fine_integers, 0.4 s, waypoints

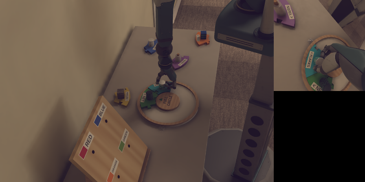R 366 250 935, 54 21 -81, -75 -31 -58, 23, tips 14 32 124, 23 69 96, 5 71 101. Base. Camera -274 1238 2039, 45 -56 -70, -83 -55 -9
36596,25022,93524,-21496,14519,-4770,2323,1428,3174,12410,2254,6860,9643,452,7133,10106,0,0,0

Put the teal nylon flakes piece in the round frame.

36570,25008,93179,-21601,14359,-4712,827,1580,4253,12066,2227,6593,9622,464,6959,10062,-6,0,-5
